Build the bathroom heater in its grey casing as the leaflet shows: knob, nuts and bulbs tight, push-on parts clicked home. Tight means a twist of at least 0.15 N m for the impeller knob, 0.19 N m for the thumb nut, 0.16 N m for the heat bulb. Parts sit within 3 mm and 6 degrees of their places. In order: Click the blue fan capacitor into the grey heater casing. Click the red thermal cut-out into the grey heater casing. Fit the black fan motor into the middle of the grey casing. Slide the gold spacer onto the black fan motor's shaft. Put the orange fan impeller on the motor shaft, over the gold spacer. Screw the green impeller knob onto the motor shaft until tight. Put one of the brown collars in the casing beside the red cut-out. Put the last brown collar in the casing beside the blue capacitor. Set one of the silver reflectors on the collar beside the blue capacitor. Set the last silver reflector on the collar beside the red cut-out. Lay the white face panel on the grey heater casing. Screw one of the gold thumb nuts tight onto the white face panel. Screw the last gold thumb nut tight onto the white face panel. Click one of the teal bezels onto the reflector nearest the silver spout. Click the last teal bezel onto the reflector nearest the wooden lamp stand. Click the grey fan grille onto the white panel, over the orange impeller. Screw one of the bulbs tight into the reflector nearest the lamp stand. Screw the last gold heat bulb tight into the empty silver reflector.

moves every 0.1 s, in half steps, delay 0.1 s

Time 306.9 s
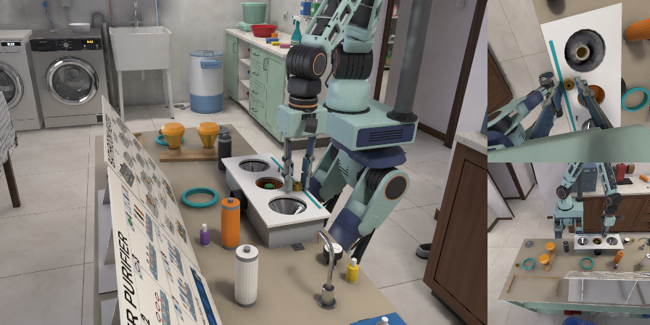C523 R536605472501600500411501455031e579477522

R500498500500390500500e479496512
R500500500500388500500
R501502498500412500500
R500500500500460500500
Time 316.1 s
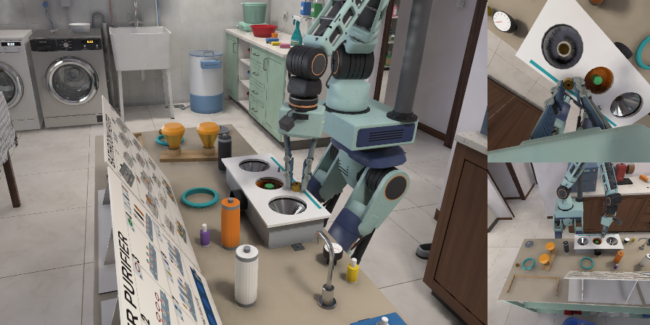C523 R536605472501600501408500538022e585479518

R498498499500612500500e536518479
R498498499500610500500
R498498499500608500500
R498498499500610500500e538524479
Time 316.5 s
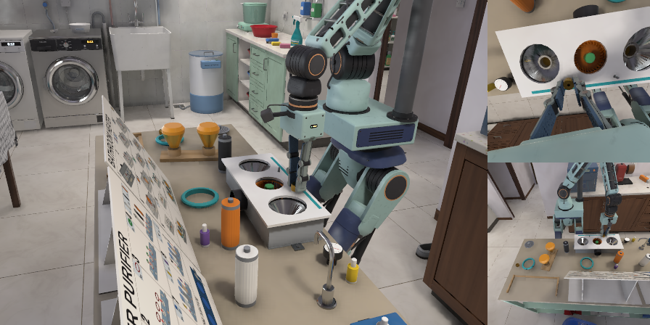C523 R536605472501600501467500594022e593483513

R500498500499610502500
R500498500502610501500
R500498500502612501500e538534476
R500498500502610501500
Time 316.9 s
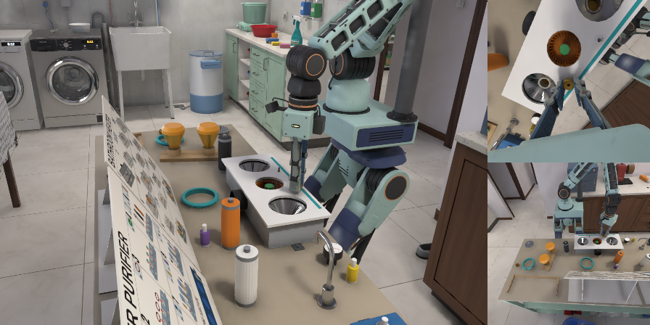C523 R536605472501600500549499587022e600489509

R499498502502610501500e535536476
R499498502500610500500
R500498503502602501500
R502498501502564501500e522526487
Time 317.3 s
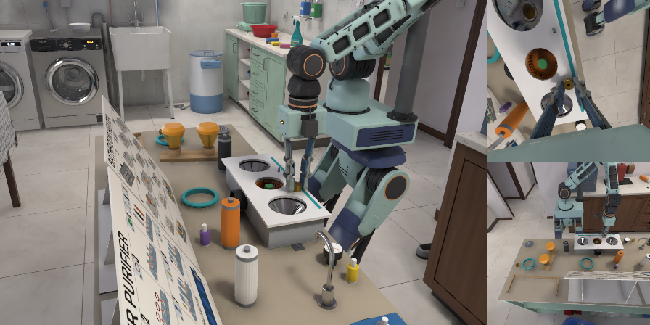C523 R536605472501600500598499522022e607496504

hold
R502498501500504500500
hold
R502498501500500500510
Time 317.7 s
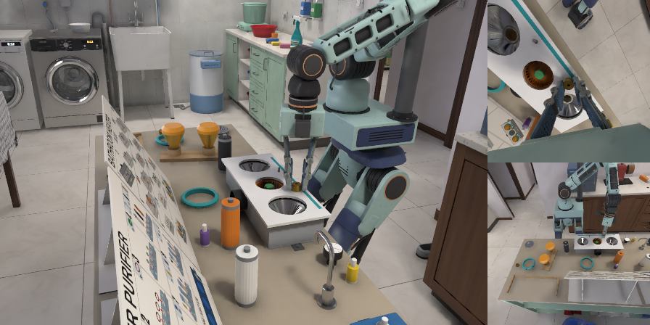C523 R536605472501600500600499493022e610499502

R502498501500498500509
hold
hold
R499500502500492500500
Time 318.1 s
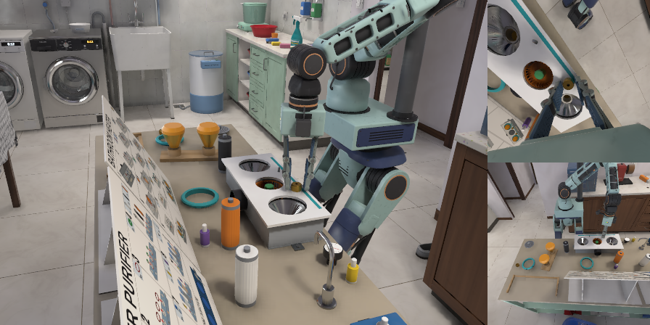C523 R536605472501600500600499493031e610499502

R499500502500454500500
R498500499500412500500
R500498500500392500500e476468519
R500498500500388500500
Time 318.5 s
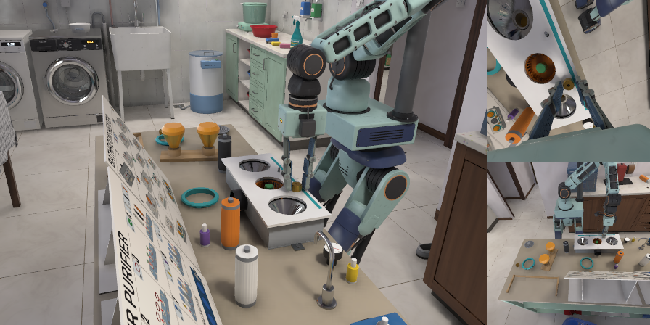C523 R536605472501600500596499528031e607495504

R500500500500386500500
R498500499500390500500
R500500500500388500500e469472522
R500498500500388500500
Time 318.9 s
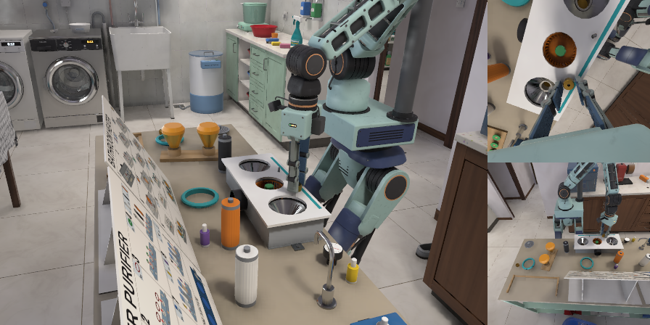C523 R536605472501600501542499591031e599488509

R500500500500388500500
R500500500500390500500e466478522
R500500500500388500500
R500500500500390500500e468482519
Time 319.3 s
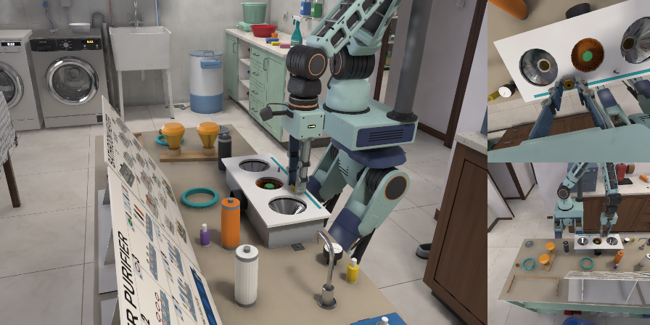C523 R536605472501600501458500591031e592482514

R500498500500388500500
R500500500500390500500
R500500500500388500500e468488516
R500500500500390500500
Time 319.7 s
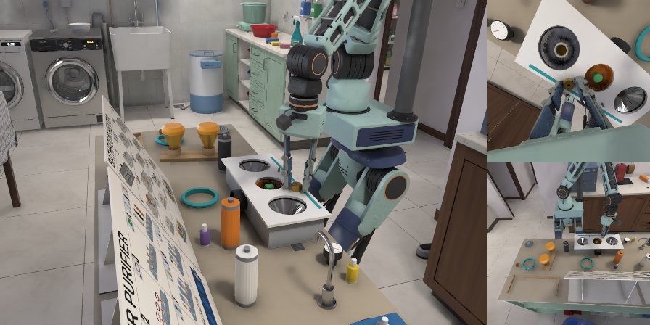C523 R536605472500600501404500528031e584478519

R501500498501390498500
R500500500501388498500e472494514
R500500500500388500500
R500500500500388500500
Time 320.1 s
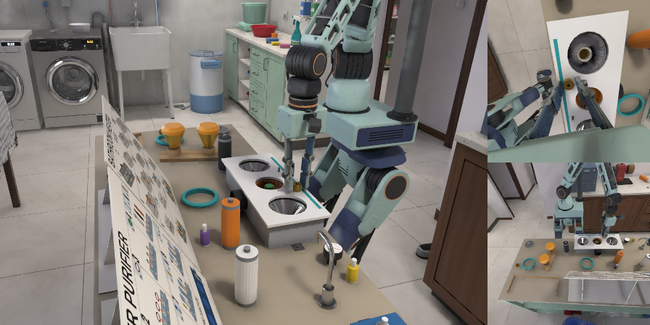C523 R536605472501600501416501446031e578477522

R499498502500390500500
R500500500498398499500e480496513
R500500500498438499500
R501500498500478500480
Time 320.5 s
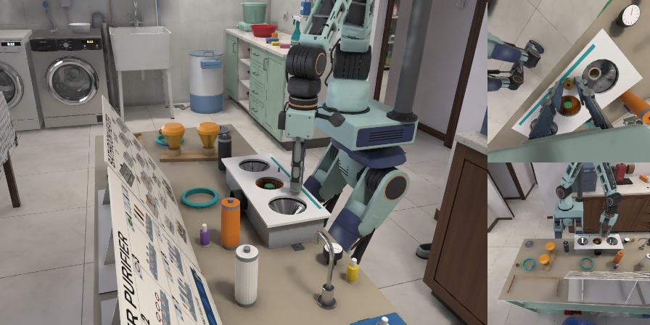C523 R536605472501600501484501401031e572475525

R500500500
hold
hold
hold
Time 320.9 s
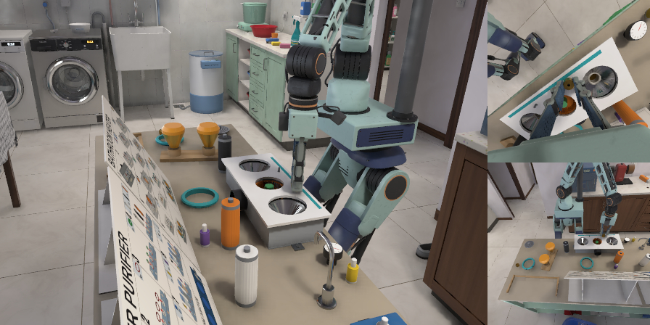C523 R536605472501600501494501400023e572475525

hold
R500500500500508500500
R500500500500548500500
R500500500500590500500
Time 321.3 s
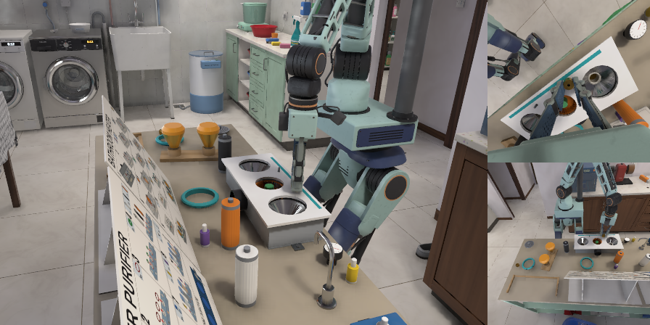C523 R536605472501600501491501400022e572475525

R500500500500608500500
R500500500500612500500e530506483
R500500500500614500500
R500500500500610500500
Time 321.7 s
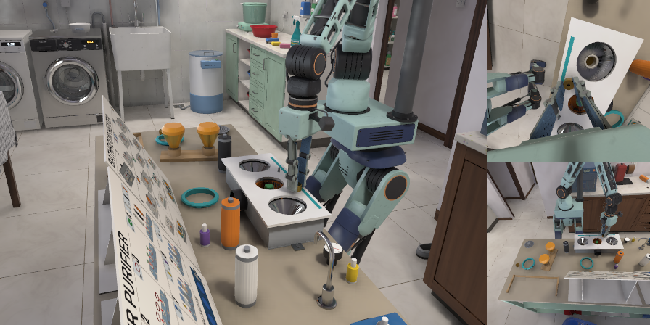C523 R536605472501600501425501434022e577476523

R498500499500612500500
R498500499500614500500e534512481
R498500499500612500500
R500500497500612500500
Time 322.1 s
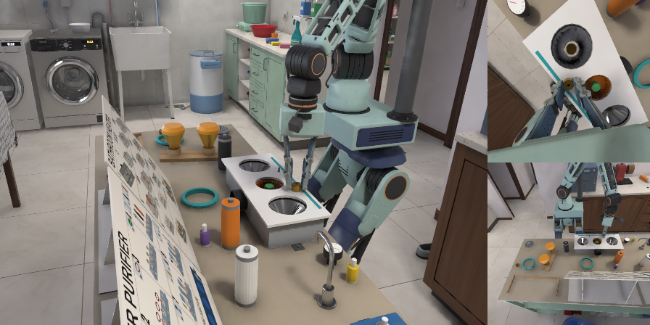C523 R536605472501600500401501514022e583478519

R498498499500612500500e536518479
R498498499500610500500
R498498499500610500500
R498498499500612500500e536524475
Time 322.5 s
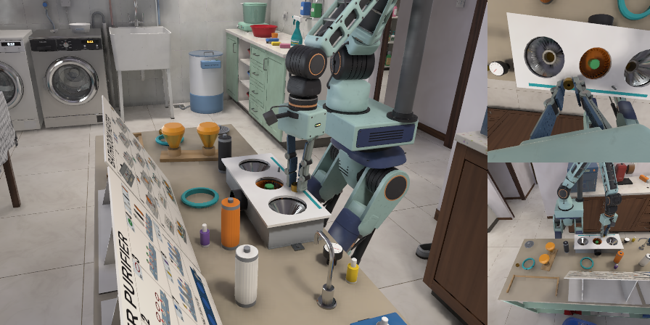C523 R536605472501600500445500584022e591482515

R498498499500612500500
R500498500502614501500
R500498500502612501500e538532476
R500498500502612501500
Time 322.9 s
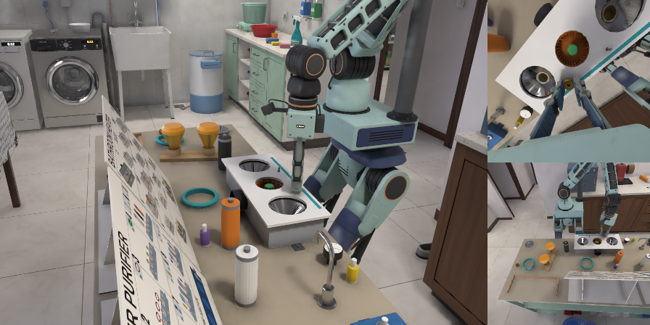C523 R536605472501600500528500596022e598487510

R500498500500612500500
R500498500500612500500e534538475
R500498500502612501500
R501498498502602501500
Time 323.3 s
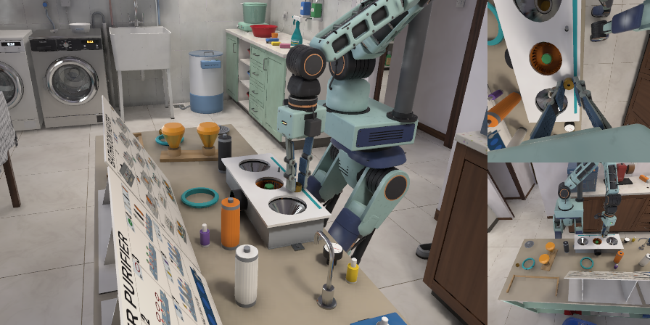C523 R536605472501600500591499542022e606494505

R500498500500564500500
R500498500500524500500
hold
hold
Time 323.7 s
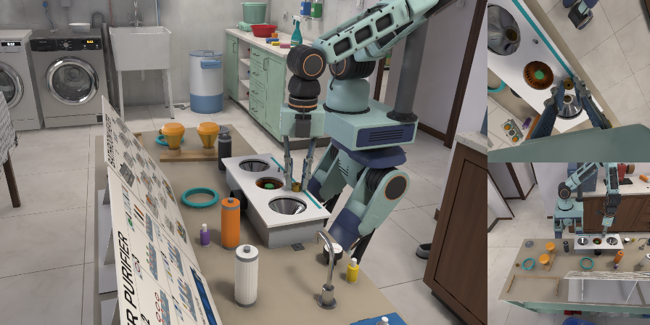C523 R536605472501600500600499493022e609499502

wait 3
R500496500
hold
hold
R500496500500500500510
R500496500500500500509
hold
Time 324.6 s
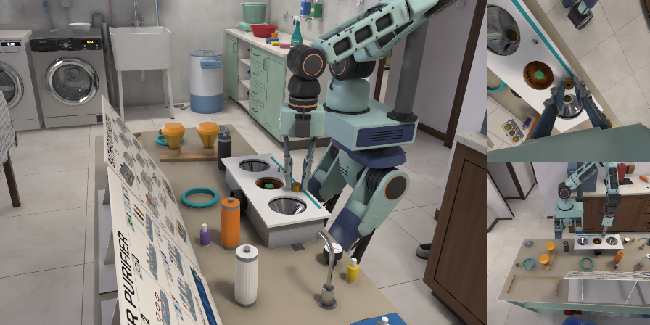C523 R536604472501600500600499493026e609499502

hold
R500502500500474500500e499496502
R500500500500430500500
R500500500500400500500
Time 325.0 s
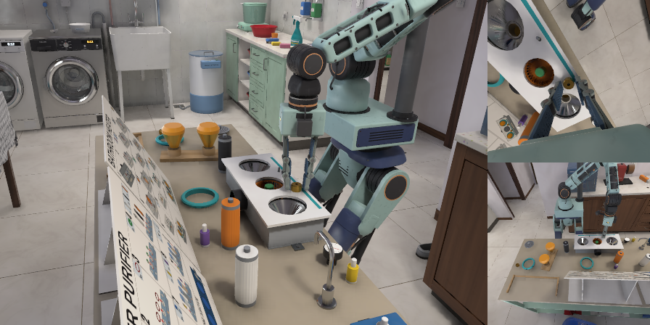C523 R536604472501600500598499518031e608497503

R500500500500390500500e473466522
R500500500500388500500
R502500501500388500500
R500498500500390500500e469468522
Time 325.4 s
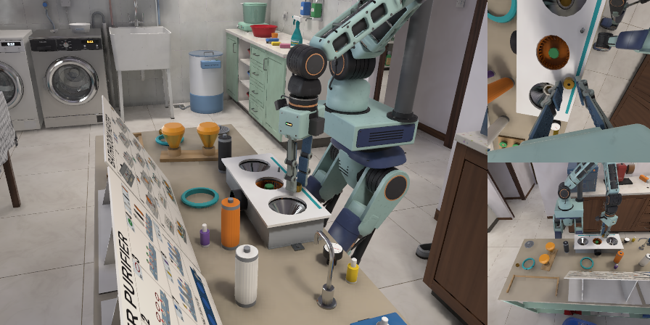C523 R536604472501600501561499580031e603491507

R500500500500392500500
R500500500500390500500
R499500502500390500500e466478522
R500500500500390500500
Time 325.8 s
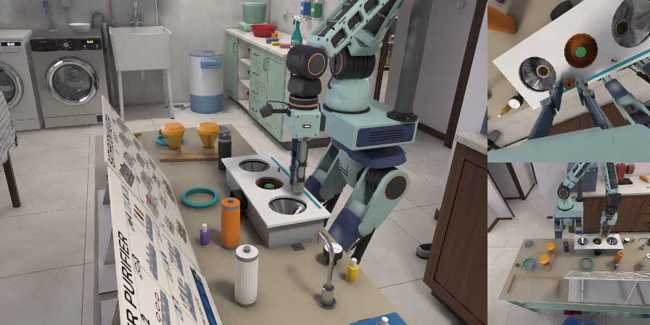C523 R536604472501600500481500598031e595484512

R500500500500392500500
R500498500500390500500e468482519
R500498500500390500500
R500500500500392500500
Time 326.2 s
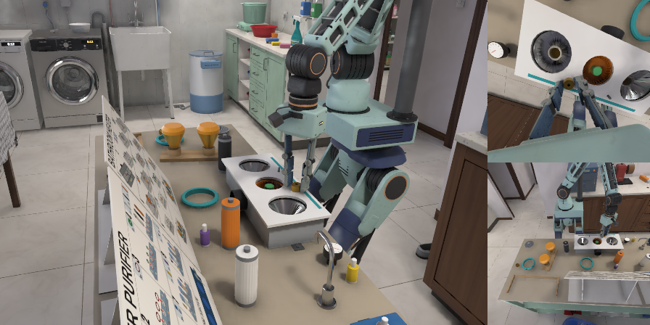C523 R536604472501600500414500551031e588480517

R499500502500390500500e471490516
R500500500500390500500
R501500498500390500500
R500500500500390500500
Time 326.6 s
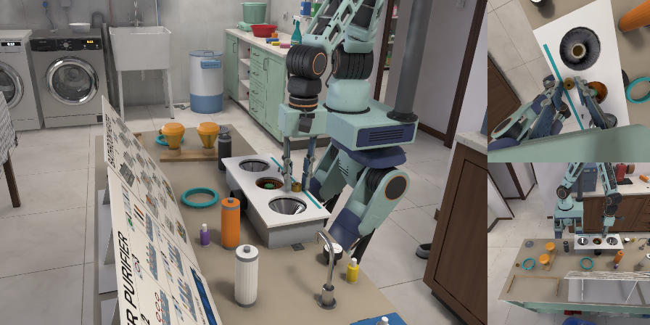C523 R536604472501600500409501459031e579477522

R500500500500390500500e475494514
R500500500500390500500
R500500500500392500500
R499500502500392500500
